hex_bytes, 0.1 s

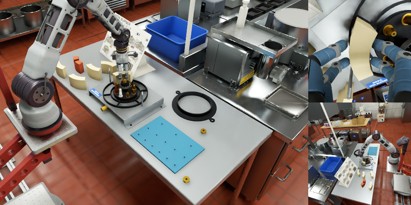R -158 899 1307, -1 100 -2, 22 -2 -98, 39, tips 19 -28 146, 18 28 146, -18 28 146, -18 -26 146. Base. Camera 1012, 2 65 76, 100 -3 0

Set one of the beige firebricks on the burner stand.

800800800800800800A0280180280D8007F27FF80080080080080C800800800800
